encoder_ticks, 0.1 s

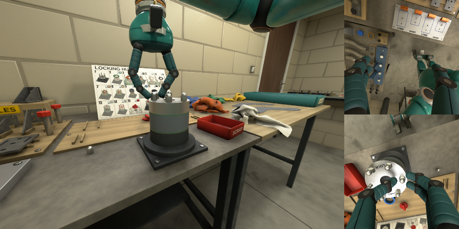R joints 101 76 -62 121 104 -96 2, 412 -204 1002, 0 0 -100, 39 92 0, 18, tips 0 -18 145, 12 17 146, -12 17 147. L joints 27 135 19 85 -44 113 -72, 339 403 1263, 0 0 -100, 0 -100 0, 126, tips 0 75 145, 12 -74 147, -12 -74 147. Torso joints 434. Base. Head -40 15. Camera 175 -60 1019, 74 -62 -26, -64 -77 0
3201,2910,1344,3419,3234,960,2073,18,0,-18,145,12,17,146,-12,17,147,2357,3584,2262,3015,1547,3338,1228,126,0,75,145,12,-74,147,-12,-74,147,434,0,0,2048,1593,2219

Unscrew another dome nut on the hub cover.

3218,2915,1323,3422,3239,970,2403,17,0,-18,145,12,17,147,-12,17,147,2359,3584,2262,3014,1547,3340,1228,126,0,75,145,12,-74,147,-12,-74,147,434,0,0,2048,1594,2219
